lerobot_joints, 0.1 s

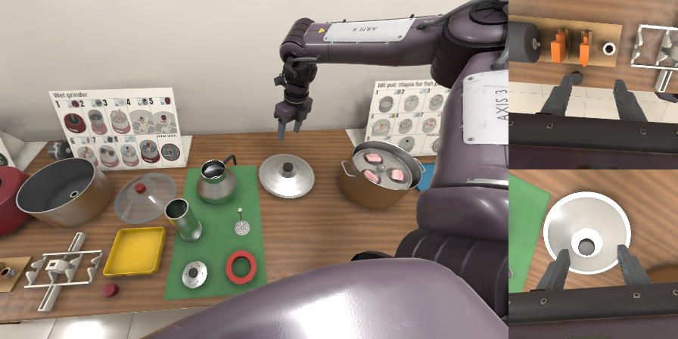R joints 121 41 -132 82 -73 25 -67, 556 -318 183, 0 0 -100, 23 -97 0, 59. L joints 125 65 -144 59 -78 23 62, 461 610 160, 0 0 -100, -30 -95 0, 52. Torso joints 768. Base. Camera 127 -26 623, 58 -22 -79, -36 -93 0
{"right_j1.pos": 120.8, "right_j2.pos": 40.8, "right_j3.pos": -131.9, "right_j4.pos": 81.8, "right_j5.pos": -72.8, "right_j6.pos": 25.3, "right_j7.pos": -67.1, "right_grip.pos": 54, "left_j1.pos": 125.0, "left_j2.pos": 65.0, "left_j3.pos": -144.0, "left_j4.pos": 59.4, "left_j5.pos": -78.1, "left_j6.pos": 23.0, "left_j7.pos": 62.5, "left_grip.pos": 48, "t1.pos": 768.4, "forward.pos": 0.0, "left.pos": 0.0, "turn_left.pos": 0.0}

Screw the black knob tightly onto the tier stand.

{"right_j1.pos": 120.9, "right_j2.pos": 40.7, "right_j3.pos": -132.0, "right_j4.pos": 81.5, "right_j5.pos": -72.9, "right_j6.pos": 25.5, "right_j7.pos": -67.3, "right_grip.pos": 54, "left_j1.pos": 114.6, "left_j2.pos": 68.7, "left_j3.pos": -135.6, "left_j4.pos": 53.4, "left_j5.pos": -76.5, "left_j6.pos": 20.4, "left_j7.pos": 53.9, "left_grip.pos": 48, "t1.pos": 767.1, "forward.pos": 0.0, "left.pos": -0.1, "turn_left.pos": 0.0}
